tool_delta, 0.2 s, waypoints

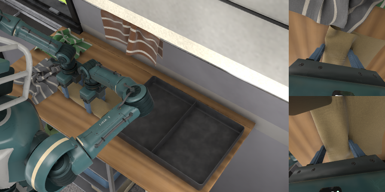R -196 1273 993, 0 100 0, 61 0 79, 73. L -295 1270 1072, 0 100 1, 61 -1 79, 73. Base. Camera 1290, 0 78 63, 100 0 0

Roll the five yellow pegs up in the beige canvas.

R500497500500500500498 L500496500500500500497 B500500500
